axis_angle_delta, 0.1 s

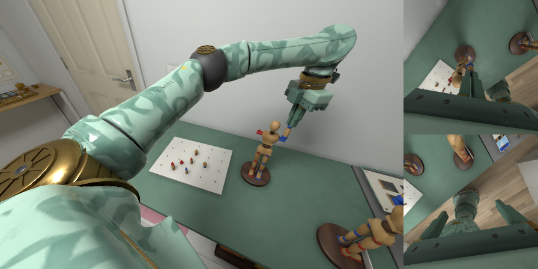R 378 -162 403, 0 1 -100, 0 -100 -1, 110. L 604 149 318, 0 0 -100, -53 -85 0, 5. Base. Head 48 40. Camera 129 63 587, 51 57 -64, 74 -67 0

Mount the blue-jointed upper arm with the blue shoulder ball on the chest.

right position: 0.1 0.1 0.0
left position: 0.0 0.0 -1.4; rotation: 0.44 0.90 -0.05 0.3; gripper: 0.1
base: 0.0 0.0 0.0
